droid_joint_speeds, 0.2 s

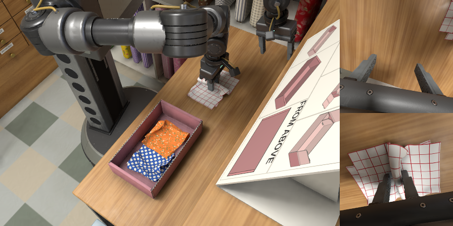R joints 103 -1 -121 102 -57 6 24, 456 -27 14, 0 0 -100, -22 -98 0, 24. L joints 108 8 -118 81 -62 11 62, 629 92 112, 21 -4 -98, -95 22 -21, 80. Torso joints 627. Base. Camera 648 -710 887, -27 49 -83, 92 38 -8

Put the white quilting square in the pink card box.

[0.00, -0.01, 0.00, 0.00, -0.01, 0.00, 0.00, 0.85, 0.00, 0.00, 0.00, 0.00, 0.00, 0.00, 0.00, 0.27, 0.000, 0.000, 0.000, 0.00]
